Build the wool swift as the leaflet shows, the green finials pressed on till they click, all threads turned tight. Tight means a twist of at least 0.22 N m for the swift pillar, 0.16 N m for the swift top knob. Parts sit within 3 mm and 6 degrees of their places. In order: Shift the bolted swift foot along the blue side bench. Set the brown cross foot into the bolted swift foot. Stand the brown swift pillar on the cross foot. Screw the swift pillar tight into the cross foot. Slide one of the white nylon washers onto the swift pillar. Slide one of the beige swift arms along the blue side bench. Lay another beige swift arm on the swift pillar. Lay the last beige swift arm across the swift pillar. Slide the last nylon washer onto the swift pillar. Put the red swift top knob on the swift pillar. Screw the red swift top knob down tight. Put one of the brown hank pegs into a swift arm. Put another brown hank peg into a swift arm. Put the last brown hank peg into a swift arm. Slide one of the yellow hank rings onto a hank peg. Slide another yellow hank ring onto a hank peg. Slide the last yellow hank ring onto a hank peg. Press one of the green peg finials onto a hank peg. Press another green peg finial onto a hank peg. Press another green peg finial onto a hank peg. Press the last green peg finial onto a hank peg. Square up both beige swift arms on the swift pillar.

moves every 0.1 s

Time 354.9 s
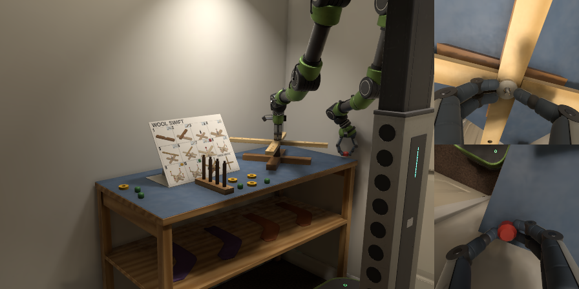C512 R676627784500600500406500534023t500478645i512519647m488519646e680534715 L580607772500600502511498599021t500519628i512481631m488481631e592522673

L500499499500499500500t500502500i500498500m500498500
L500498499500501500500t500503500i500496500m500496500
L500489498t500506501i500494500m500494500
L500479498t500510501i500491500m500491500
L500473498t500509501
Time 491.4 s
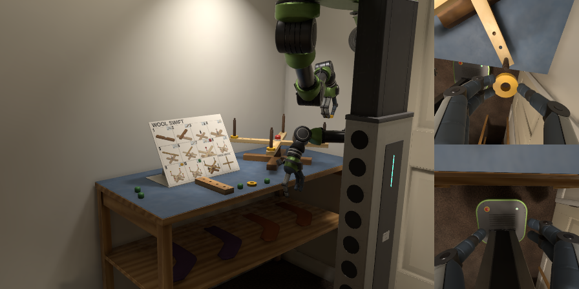C512 R581639659506600504569493572069t500456646i512543647m488543646e675572662 L641570752500600500572500569034t500526645i512474647m488474647e595536664

L488510508
L487510508
L490511506
L495511503
L498513500
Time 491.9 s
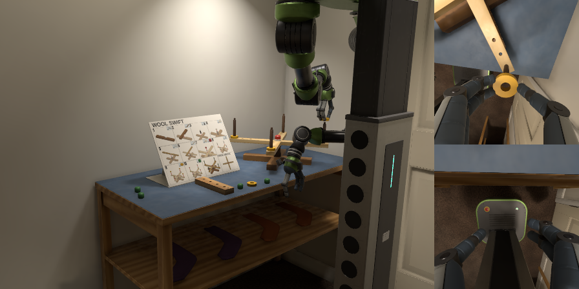C512 R581639659506600504569493572069t500456646i512543647m488543646e675572662 L637575756500600500572500569034t500526645i512474647m488474647e593536665

L499514498
L500516498
L500519498
L500526499
L500533499
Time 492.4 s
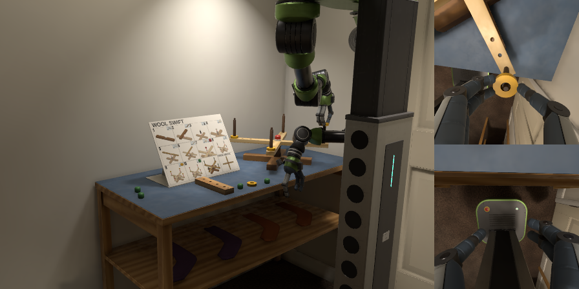C512 R581639659506600504569493572069t500456646i512543647m488543646e675572662 L637581756500600500572500569034t500526645i512474647m488474647e593537664

L500540499
L500543498
L500542498
L500537498
L500525499
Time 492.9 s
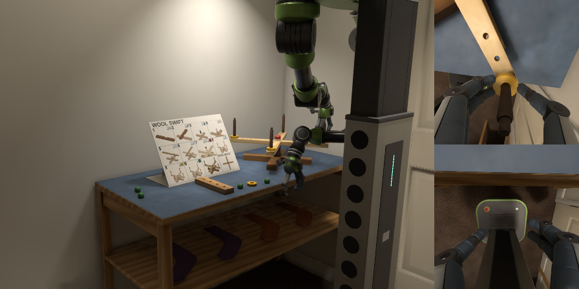C512 R581639659506600504569493572069t500456646i512543647m488543646e675572662 L637598756500600499572500569034t500526645i512474647m488474647e593538664

hold
hold
hold
L500500498
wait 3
L500498498500499500500t500494498i500507498m500506498
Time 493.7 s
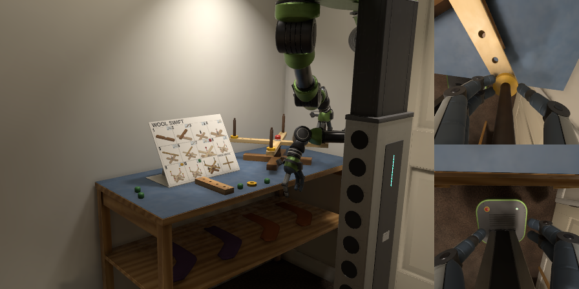C512 R581639659506600504569493572069t500456646i512543647m488543646e675572662 L638601756500600500572500569034t500526645i512474647m488474647e593537664

L500498499500498500500t500498500i500502500m500502500
Lt500501500i500499500m500499500
L500496499501500500500t500502500i500497500m500497500
L500483498t500503500i500496500m500496500
L500467498t500504500i500496500m500496500
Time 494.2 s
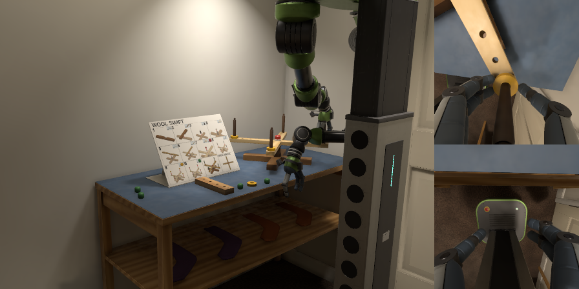C512 R581639659506600504569493572069t500456646i512543647m488543646e675572662 L638600756500600500572500570040t500528645i512471647m488472647e593538663

L500451499500501500500t500512500i500489500m500489500
L499442498i500491500
L498438498
L495436498499499500500
L486435497497495499500
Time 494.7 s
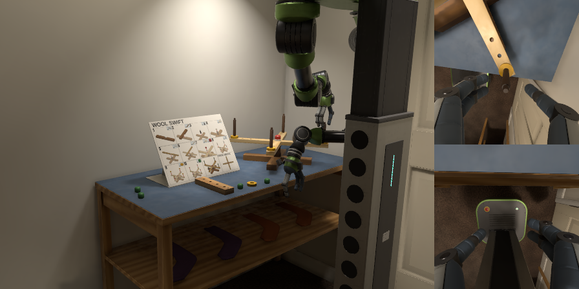C512 R581639659506600504569493572069t500456646i512543647m488543646e675572662 L637579756500600500572500569061t500540645i512462647m488462647e593537664

L474436495495492499500
L459442493493489499500
L447450492492488499500
L437460490492487499500
L432468489492487499500
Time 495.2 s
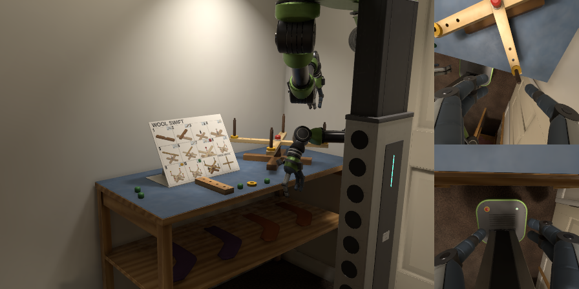C512 R581639659506600504569493572069t500456646i512543647m488543646e675572662 L622558754503600492562504578062t500540645i512461647m488461647e587534668

L429474488492488500500
L427479487492490500500
L427482487493491500500
L426485486493491500500
L425487486494491500500
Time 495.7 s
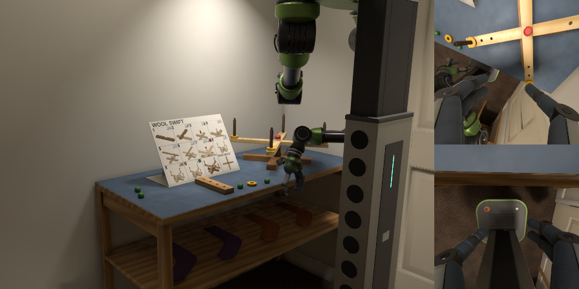C512 R581639659506600504569493572069t500456646i512543647m488543646e675572662 L594550750505598483550512586062t500540645i512461647m488461647e574536670

L425488485494491500500
L425490485494491500500
L425491484494491499500
L425492482494490499500
L426492481494490499500
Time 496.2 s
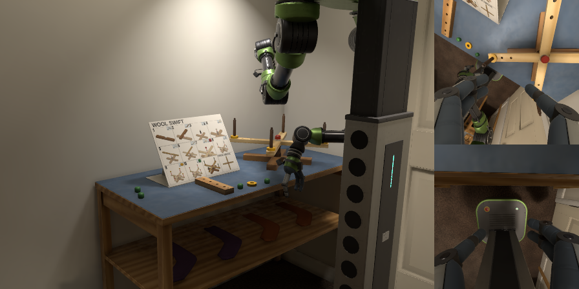C512 R581639659506600504569493572069t500456646i512543647m488543646e675572662 L565546745508597476539519590062t500540645i512461647m488461647e559536670

L426494479495489499500
R498498499500499500500 L426495477496489499500
R489489500501497500500 L427496475497488499500
R478478501501495500500 L427497473498488499500
R466467503501492500500 L428498471499487499500
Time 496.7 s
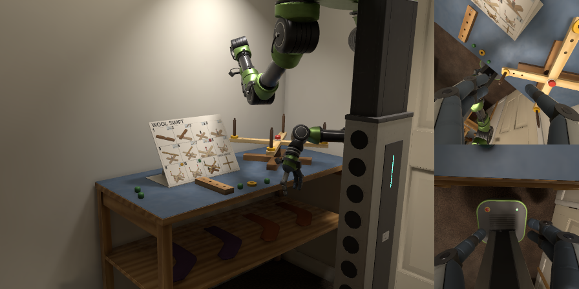C512 R578637660506600504568493573069t500456646i512543647m488543646e673573662 L536544737514595473526523594062t500540645i512461647m488461647e543536667

R457461505501490501500 L429500469500487499500
R451460508501488501500 L430502467501486500500
R446463510501487501500 L431504465502486500500
R443471513500485501500 L433505462502485500500
R441481515498484501500 L434506461502485500500
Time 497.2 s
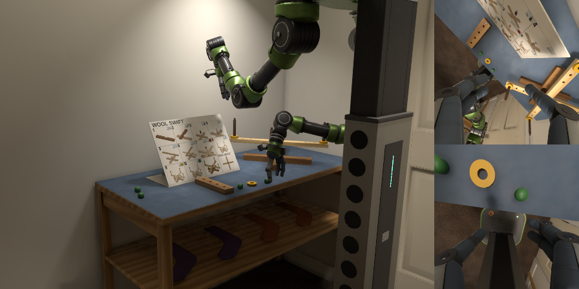C512 R560623663504600506555493583069t500456646i512543647m488543646e652576664 L509545726520595477508521597062t500540645i512461647m488461647e529539659

R442495516497483502500 L435507459502487501500
R446507516496484502500 L436508458502489502500
R458517514495486502500 L437509458503493503500
R471521510496488502500 L438511458503496504500
R485517506497492502500 L440513457504498504500
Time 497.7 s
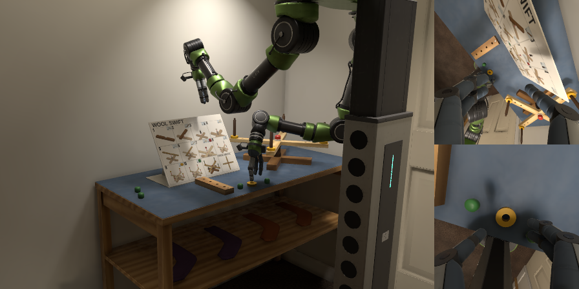C512 R540625669501600501537498593069t500456646i512543647m488543646e631575668 L483549711521596484494518598062t500540645i512461647m488461647e518542649

L441515457505500504500
L442517456506501504500
L444521454506501505500
L447525453506501504500
L450529452506501504500
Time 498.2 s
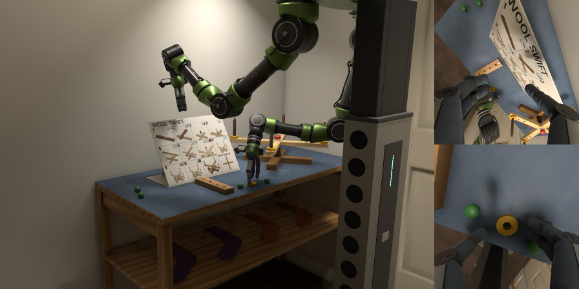C512 R538628670500600500534500594069t500456646i512543647m488543646e629574669 L460556694516598491494510599062t500540645i512461647m488461647e510545636

L455534451505502504500
L460538449503502504500
L466541448502503504500
L470543447502503503500
L473545447502503503500
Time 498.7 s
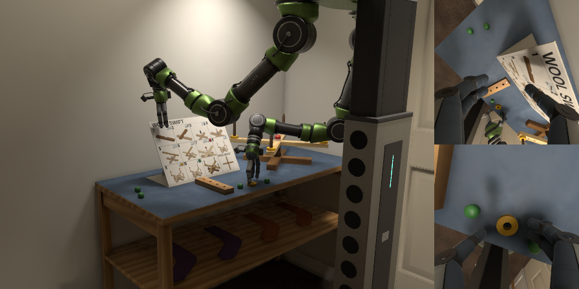C512 R538628670500600500534500594069t500456646i512543647m488543646e629574669 L444569677512599495496505600062t500540645i512461647m488461647e507551623

L476547446501503503500
L478548447501503504500
L480550447501504504500
L481551448501504504500
L483553449501504503500
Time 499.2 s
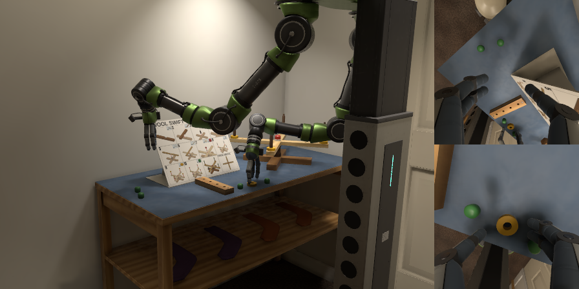C512 R538628670500600500534500594069t500456646i512543647m488543646e629574669 L433590655507600497501503600062t500540645i512461647m488461647e509556612

L485555451501503503500
L487557453501503504500
L488559457501504504500
L490559461502504504500
L493553469501503504500
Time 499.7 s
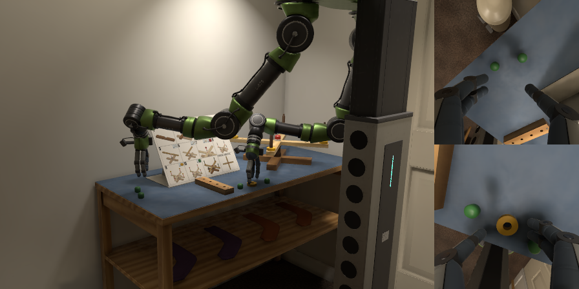C512 R538628670500600500534500594069t500456646i512543647m488543646e629574669 L427611638503600498505501600062t500540645i512461647m488461647e509558604

L496544477501503503500
L498529486
hold
hold
L501500499500500501500
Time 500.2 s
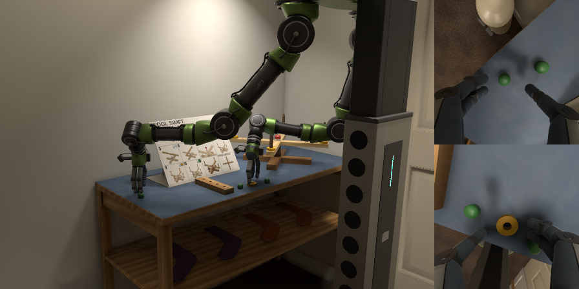C512 R538628670500600500534500594069t500456646i512543647m488543646e629574669 L425625631501600500508500600062t500540645i512461647m488461647e508557601

hold
hold
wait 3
R502499501 L502498501
L503498502
hold
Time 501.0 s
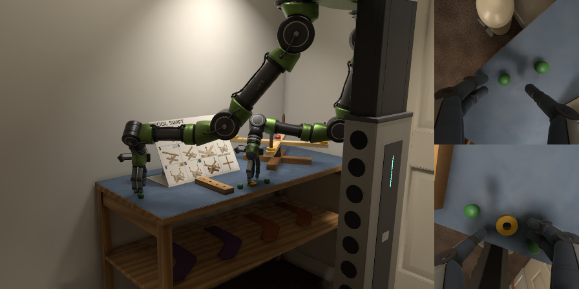C512 R538628670500600500534500594069t500456646i512543647m488543646e629574669 L425625631500600500508500600062t500540645i512461647m488461647e509558601

L502499501
hold
R501500500
hold
Rt500503500i500497500m500496500
R501505500t500505500i500495500m500495500
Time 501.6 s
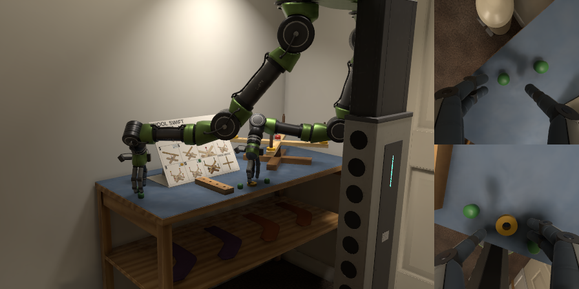C512 R538628670500600500534500594067t500458646i512542647m488541646e629574669 L425625631500600500508500600062t500540645i512461647m488461647e509558601

R501511499t500505500i500495500m500495500
R501514499t500505500i500495500m500495500
R501513499t500505500i500495500m500495500
Rt500505500i500495500m500495500
R501505500t500505500i500495500m500495500
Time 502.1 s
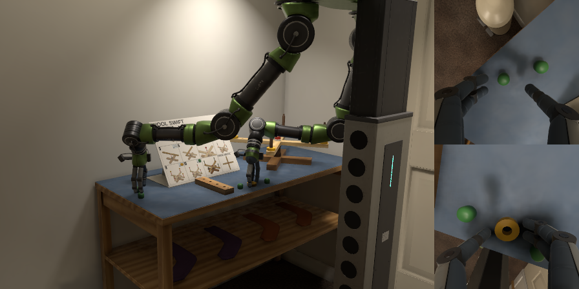C512 R538632670500600500534500594052t500465646i512534647m488534646e629574669 L425625631500600500508500600062t500540645i512461647m488461647e509558601

Rt500505500i500495500m500495500
R501500500t500505500i500495500m500495500
Rt500505500i500495500m500495500
Rt500505500i500495500m500495500
Rt500505500i500495500m500495500
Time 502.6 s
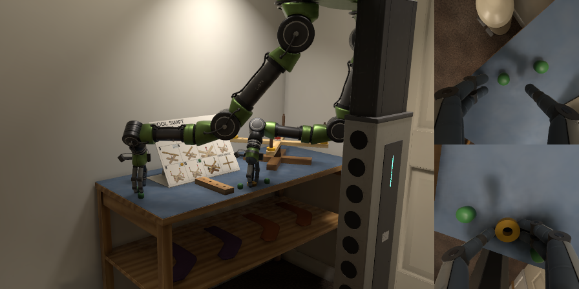C512 R538633670500600500534500594038t500472646i512527647m488527647e629574669 L425625631500600500508500600062t500540645i512461647m488461647e509558601

Rt500505500i500495500m500495500
Rt500501500i500499500m500499500
Rt500504498i500497499m500497499
Rt500508497i500495498m500495498
Rt500511497i500492498m500492498
Lt500497500i500503500m500503500
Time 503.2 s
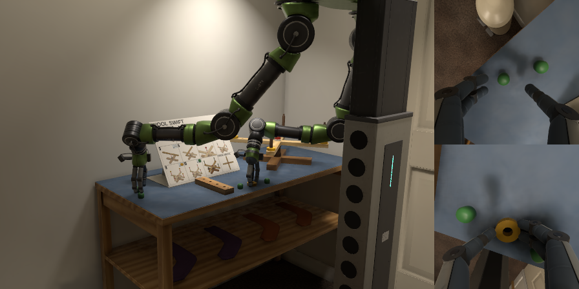C512 R538633670500600500534500594035t500474645i512526646m488526646e629574669 L425625631500600500508500600062t500540645i512461647m488461647e509558601

L502506498t500495500i500505500m500505500
Rt500509498 L502515497t500495500
L502519497t500495500i500505500m500505500
L501517498t500495500i500505500m500505500
L501510499t500495500i500505500m500505500
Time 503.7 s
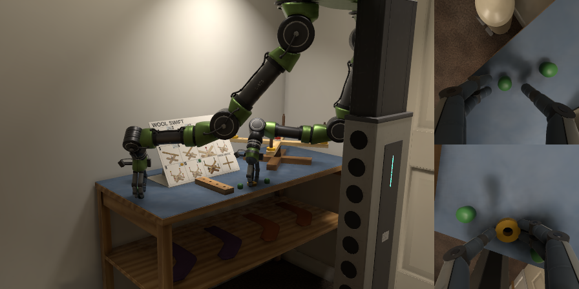C512 R538633670500600500534500594035t500475645i512526646m488526646e629574669 L425631631500600500508500600048t500533646i512468647m488468647e508557601

Lt500495500i500505500m500505500
Lt500495500i500505500m500505500
Lt500495500i500505500m500505500
Lt500495500i500505500m500505500
Lt500495500i500505500m500505500
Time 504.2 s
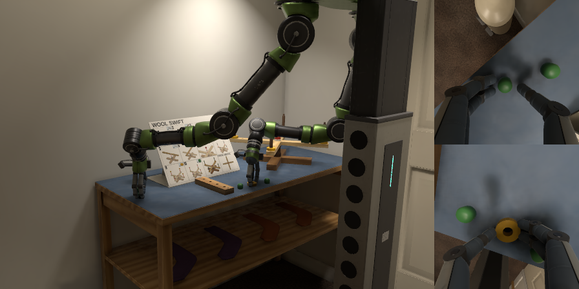C512 R538633670500600500534500594035t500475645i512526646m488526646e629574669 L425631630500600500508500600033t500525646i512475647m488475647e508557601

Lt500495500i500505500m500505500
Lt500495500i500505500m500505500
Lt500495500i500505500m500505500
Lt500495500i500505500m500505500
Lt500495500i500505500m500505500
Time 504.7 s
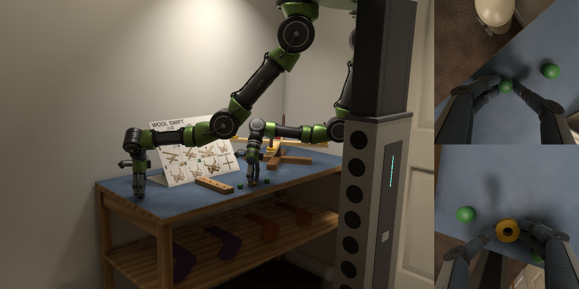C512 R538633670500600500534500594035t500475645i512526646m488526646e629574669 L425631630500600500508500600019t500518646i512482647m488483647e508557601

Lt500495500i500506500m500505500
R501498500 L501497500t500499499i500502499m500501499
R501486501500501500500 L503485501t500495498i500504498m500503498
R501471505500503499500 L506470504500501500500t500491496i500507497m500506497
R501457517500509499500 L516457513500503500500t500488496i500509497m500508498
R501449532500515498500 L529452524500506500500t500489496m500508498
